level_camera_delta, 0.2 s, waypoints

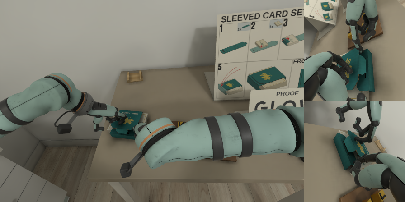R -64 412 231, -3 100 6, -39 -7 92, 0, tips 28 66 80, 24 92 102, 5 34 54. L -172 393 286, -8 100 -4, -91 -9 -40, 28, tips 13 -11 90, 13 -67 92, 5 -37 62. Base. Head 22 30. Camera 440, -7 70 71, 99 10 0

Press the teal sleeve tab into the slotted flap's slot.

R500503499499500499500t500499501i499495502m500500500 L500501500500500500499t500500500i500500500m500500500 B500500500
